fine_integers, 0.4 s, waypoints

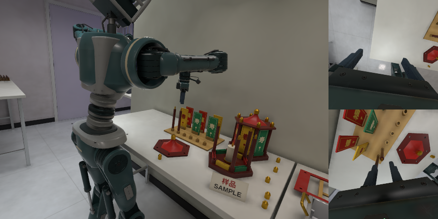R 479 -63 229, 0 0 -100, -71 -71 0, 34. L 379 389 380, 1 -1 -100, 0 -100 1, 110. Base. Camera -366 -702 463, 71 65 -27, 70 -71 9
47858,-6291,22946,29007,-11979,8,3379,37887,38876,38001,31328,-3,161,11000,0,0,0

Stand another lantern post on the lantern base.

48161,-6109,15273,29078,-11998,-35,3379,37872,38794,38037,31323,-2,163,11000,-5,-3,0
